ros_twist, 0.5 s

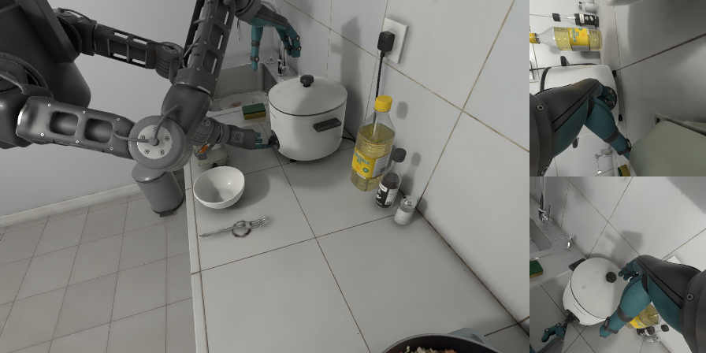R 623 -125 334, 4 -1 -100, 95 32 3, 96, tips 15 -13 123, 21 106 124, 4 106 125, -13 106 122. L 541 -72 41, 41 66 -62, -82 56 5, 72, tips 15 12 123, 16 -106 124, 6 -44 74, -10 -40 66. Camera 437 -827 606, 12 71 -69, 96 -26 -10

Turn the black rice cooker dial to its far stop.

right_twist: {linear: {x: 0.000, y: 0.000, z: 0.000}, angular: {x: 0.00, y: 0.00, z: 0.00}}
right_gripper: {position: 0.096}
right_thumb: {thumb_x: 0.000, thumb_y: 0.000, thumb_z: 0.000}
right_index: {index_x: 0.000, index_y: 0.000, index_z: 0.000}
right_middle: {middle_x: 0.000, middle_y: 0.000, middle_z: 0.000}
right_ring: {ring_x: 0.000, ring_y: 0.000, ring_z: 0.000}
left_twist: {linear: {x: -0.033, y: -0.017, z: 0.039}, angular: {x: 0.00, y: 0.00, z: 0.00}}
left_gripper: {position: 0.071}
left_thumb: {thumb_x: 0.000, thumb_y: 0.000, thumb_z: 0.000}
left_index: {index_x: 0.000, index_y: 0.000, index_z: 0.000}
left_middle: {middle_x: 0.000, middle_y: 0.000, middle_z: 0.000}
left_ring: {ring_x: 0.000, ring_y: 0.000, ring_z: 0.000}
